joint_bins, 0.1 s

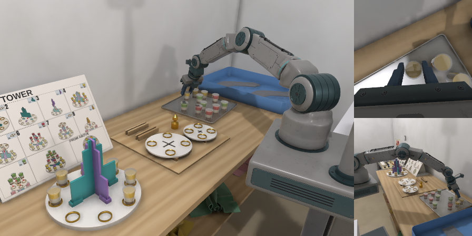R joints 43 73 16 51 -20 30 3, 699 -459 46, 39 -23 -89, -50 -87 1, 39. Torso joints 580. Camera 30 962 630, 41 -81 -43, -88 -47 6

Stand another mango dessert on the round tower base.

128 128 128 128 128 128 128 84 128
